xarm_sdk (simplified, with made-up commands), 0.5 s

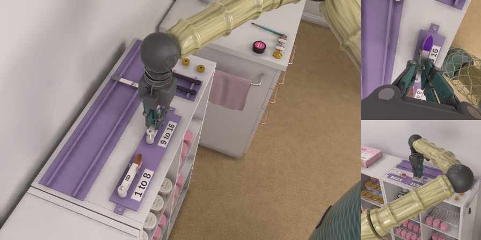R 670 45 70, 0 0 -100, -95 -32 0, 13. Camera 289 515 862, 33 -51 -79, -77 -63 9
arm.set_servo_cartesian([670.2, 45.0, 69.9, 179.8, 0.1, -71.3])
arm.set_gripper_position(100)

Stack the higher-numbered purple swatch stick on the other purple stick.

arm.set_servo_cartesian([670.7, 44.5, 63.6, 179.8, 0.1, -71.2])
arm.set_gripper_position(51)
